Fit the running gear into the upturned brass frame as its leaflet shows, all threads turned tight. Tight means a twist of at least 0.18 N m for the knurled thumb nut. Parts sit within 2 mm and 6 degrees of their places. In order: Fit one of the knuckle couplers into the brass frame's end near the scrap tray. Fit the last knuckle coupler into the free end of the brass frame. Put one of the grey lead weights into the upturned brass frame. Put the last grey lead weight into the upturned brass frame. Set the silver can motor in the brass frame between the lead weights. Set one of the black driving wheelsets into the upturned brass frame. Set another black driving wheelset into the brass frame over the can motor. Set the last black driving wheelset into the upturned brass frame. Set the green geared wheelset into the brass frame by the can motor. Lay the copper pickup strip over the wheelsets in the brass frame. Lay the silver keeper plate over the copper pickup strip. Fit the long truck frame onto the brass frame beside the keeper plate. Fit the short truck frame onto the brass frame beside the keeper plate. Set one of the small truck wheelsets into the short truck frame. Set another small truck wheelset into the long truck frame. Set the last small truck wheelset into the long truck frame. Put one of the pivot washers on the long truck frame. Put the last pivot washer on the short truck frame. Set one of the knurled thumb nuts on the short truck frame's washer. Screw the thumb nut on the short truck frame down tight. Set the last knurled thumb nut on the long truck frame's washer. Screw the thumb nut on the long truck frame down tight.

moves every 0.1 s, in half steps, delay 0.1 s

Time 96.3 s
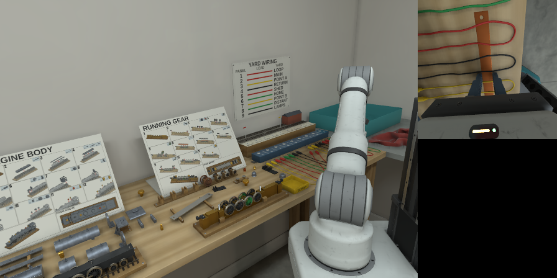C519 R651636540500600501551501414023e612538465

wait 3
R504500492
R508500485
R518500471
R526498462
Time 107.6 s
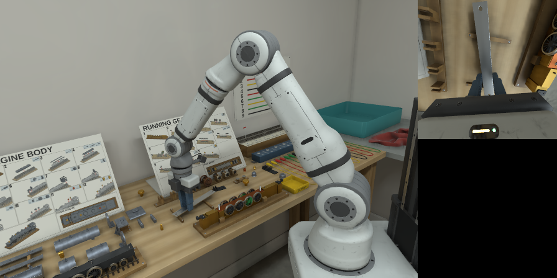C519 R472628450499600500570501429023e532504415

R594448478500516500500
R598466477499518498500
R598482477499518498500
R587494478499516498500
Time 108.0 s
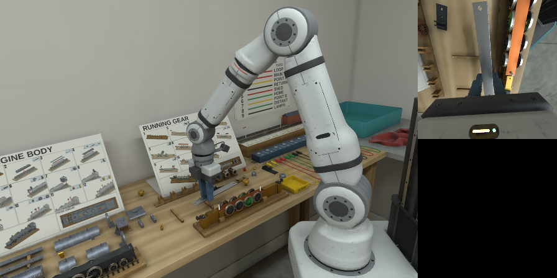C519 R492619445499600500561501421023e550496406

R574498482499512498500
R549500488501508497500
R525500494
R508498498500502500500
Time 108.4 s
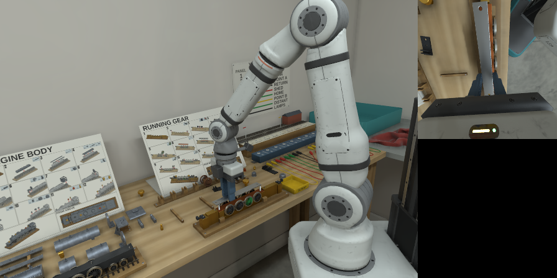C519 R506619442500600501554501416023e558494402

hold
hold
R500500500
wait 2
R498494501
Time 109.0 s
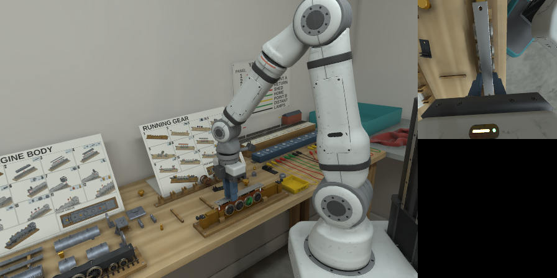C519 R506619442499600500554501416023e558494402

R492490501
R473492500
R450498502498500501500
R422504504497500503500
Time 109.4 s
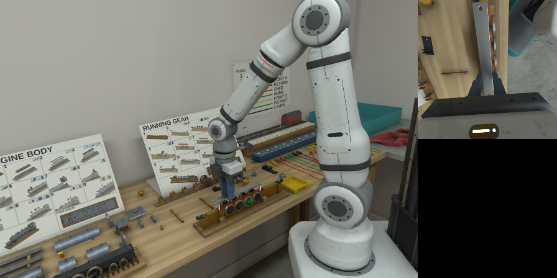C519 R500618442499600500554500416023e555495403

R403508506497500505500
R394522505497500505500
R394540505497500505500
R405552506497500505500
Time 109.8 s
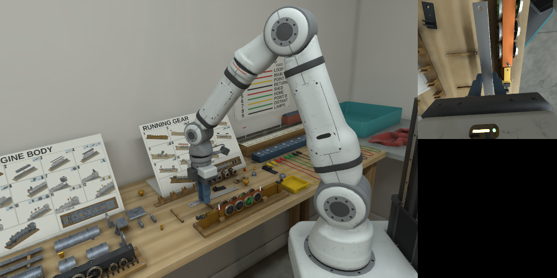C519 R478623443496600497554500416023e539500411

R423552504497500505500
R454542502499500504500
R479530500
R494518500
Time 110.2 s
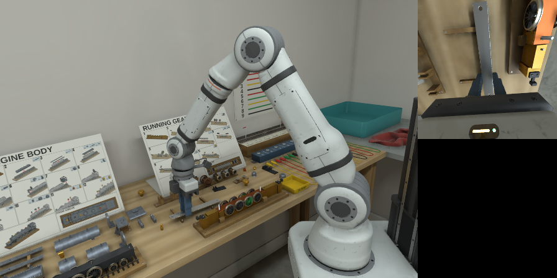C519 R467632443494600496554500416023e527506415

R500512500
hold
R500504500
R500502500
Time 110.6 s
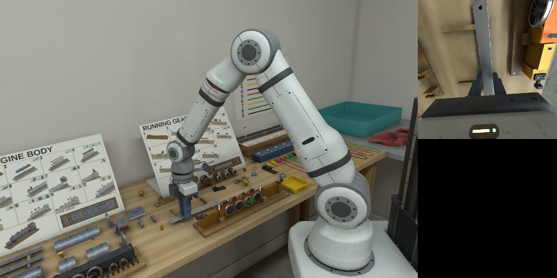C519 R467634443494600497554500416023e526507416

R500502500499500503510
hold
hold
hold
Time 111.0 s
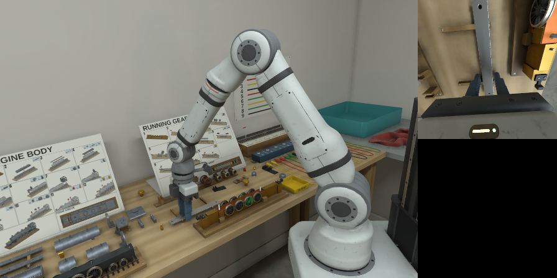C519 R467634443493600496554501416033e526507416

hold
hold
R500492500503500495504
R500486500506500492500
R500484500506500492500
